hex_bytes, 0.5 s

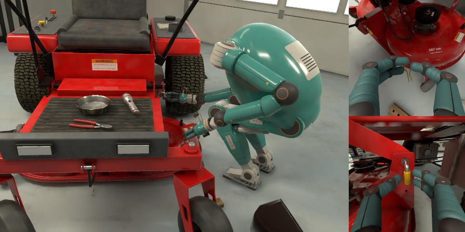R -19 834 1883, -100 0 7, 7 0 100, 22, tips 0 -20 146, 12 19 146, -12 19 147. L 98 791 1317, -61 67 41, 65 13 75, 7, tips 0 15 129, 12 -4 129, -12 -13 131. Base. Camera 1086, 2 46 89, 100 -5 0

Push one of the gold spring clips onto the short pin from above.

800800800800800800FFF8008518008007CD8008007B6801800800800800800800FFF800800800800800800800800800800800800
